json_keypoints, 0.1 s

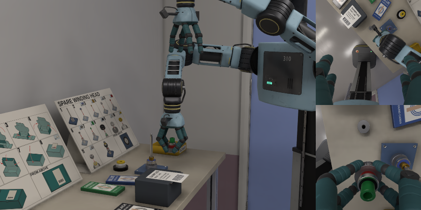R 478 -150 101, 1 0 -100, 67 -74 0, 13, tips 20 -15 129, 19 15 130, -19 15 130, -19 -15 130. L 470 -72 458, 0 0 -100, 0 -100 0, 112, tips 19 66 131, 19 -66 131, -19 -66 131, -19 66 131. Base. Camera 1129 1090 498, -43 -89 -17, -90 43 -1
{"right": {"points": [477.5, -150.7, 221.3, 466.9, -138.1, 101.3, 489.5, -162.8, 101.4], "thumb": [19.5, -15.1, 129.3], "index": [18.6, 14.5, 129.7], "middle": [-18.6, 14.9, 129.6], "ring": [-18.6, -14.9, 129.9]}, "left": {"points": [469.9, -72.0, 578.1, 469.9, -137.6, 457.9, 469.9, -5.9, 458.2], "thumb": [18.6, 66.1, 131.0], "index": [18.6, -66.1, 131.0], "middle": [-18.6, -66.1, 131.0], "ring": [-18.6, 66.1, 131.0]}, "base": [0.0, 0.0, 0.000]}

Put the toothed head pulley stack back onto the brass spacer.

{"right": {"points": [502.9, -182.8, 275.6, 496.3, -175.5, 155.6, 509.8, -190.3, 155.6], "thumb": [18.6, -7.4, 126.6], "index": [18.6, 0.9, 123.9], "middle": [-18.6, 1.2, 123.7], "ring": [-18.6, 0.0, 123.9]}, "left": {"points": [469.7, -72.0, 578.2, 469.7, -137.6, 458.0, 469.7, -5.9, 458.3]}, "base": [0.1, 0.1, 0.000]}
